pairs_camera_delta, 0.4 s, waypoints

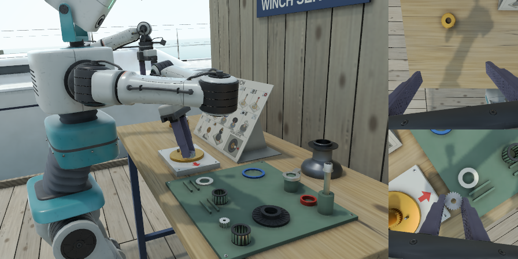R -19 69 994, 28 94 19, -33 28 -90, 32. L -214 -214 1512, 5 96 28, 51 22 -83, 128. Base. Camera 429, -5 -96 -28

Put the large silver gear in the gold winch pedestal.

R: position x=-71 y=-34 z=+100 rotation rx=+0.6 ry=+12.7 rz=+3.1 grip=-8 | L: position x=+0 y=+0 z=+0 rotation rx=-0.1 ry=+0.0 rz=+0.0 | base forward=+0 left=+0 turn_left=+0.0
